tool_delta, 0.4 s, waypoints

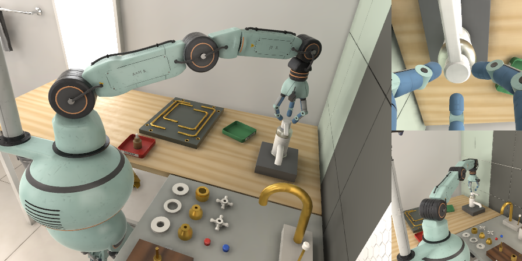R 361 485 876, 1 100 0, -59 0 81, 39, tips 0 -28 146, 24 14 146, -24 14 146. Base. Camera 696, 2 54 84, 100 -4 0

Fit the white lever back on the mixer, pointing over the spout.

R500500497500500500495t500504500i497498500m503498500 B500500500
